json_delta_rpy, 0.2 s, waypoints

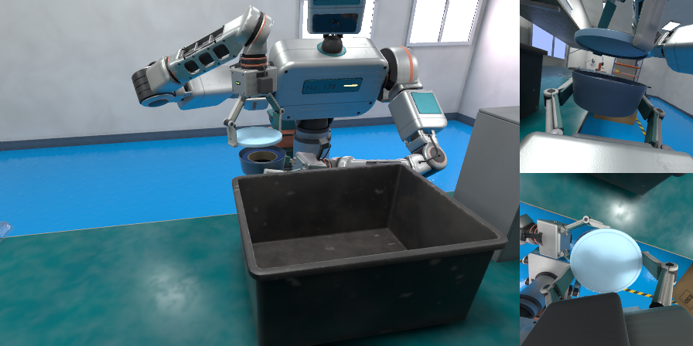R 507 -318 199, 0 0 -100, 50 -87 0, 136. L 501 -307 121, 9 -97 21, -100 -9 0, 121. Camera 1294 -434 487, -89 14 -44, 16 99 -1

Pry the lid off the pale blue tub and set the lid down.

{"right": {"position": {"x": 21.8, "y": -59.4, "z": -9.0}, "rotation": {"roll": -0.1, "pitch": -0.1, "yaw": -0.1}, "grip": 0.86}, "left": {"position": {"x": 0.0, "y": -0.1, "z": 0.3}, "rotation": {"roll": 0.0, "pitch": 0.0, "yaw": 0.1}, "grip": 0.74}}
